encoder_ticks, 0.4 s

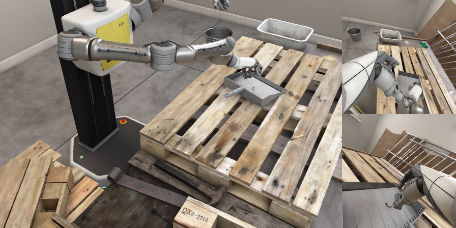R joints 95 -1 -83 52 -142 39 -102, 700 345 202, 33 31 -89, 80 40 44, 8, tips 17 34 122, 18 68 124, 7 47 76, -11 44 67. L joints 93 94 -47 124 -96 110 -20, 488 348 513, 72 -22 -66, 3 -94 34, 104, tips 9 10 133, 25 -112 135, 7 -113 135, -11 -113 131. Torso joints 558. Camera 1107 -1015 1095, -42 64 -64, 84 55 0
3134,2038,1102,2637,431,2490,889,8,17,34,122,18,68,124,7,47,76,-11,44,67,3108,3120,1512,3464,957,3299,1822,104,9,10,133,25,-112,135,7,-113,135,-11,-113,131,558

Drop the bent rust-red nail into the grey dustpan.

3188,2167,1116,2890,439,2614,964,32,14,16,124,16,85,126,6,47,80,-11,43,71,3108,3120,1512,3464,957,3299,1822,104,9,10,133,25,-112,135,7,-113,135,-11,-113,131,558
